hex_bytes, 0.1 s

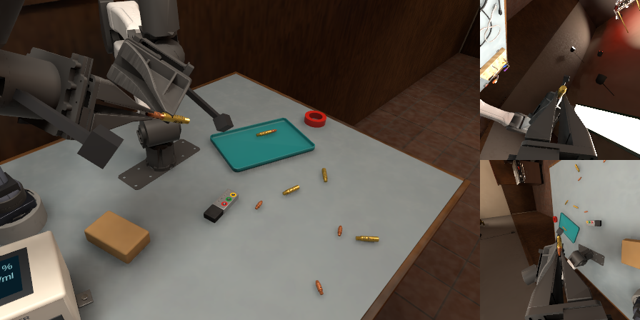R -101 214 350, 53 51 67, -24 85 -46, 5. L -78 234 385, -3 -14 -99, 52 -84 11, 9. Camera 527, 3 62 78, 100 -5 0

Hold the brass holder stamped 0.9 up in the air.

8068038078307FA973FEB8088037FE7FB80B7FFF27
